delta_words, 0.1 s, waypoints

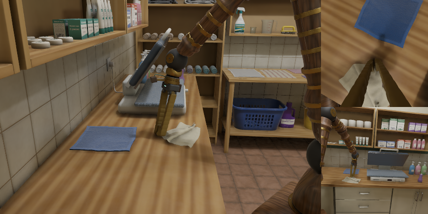R 2 492 1116, -21 97 -12, -50 0 87, 1. Camera 1415, 0 32 95, 100 0 0

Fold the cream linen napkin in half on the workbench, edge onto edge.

R up 11 near 4 tipaway 0 close 1
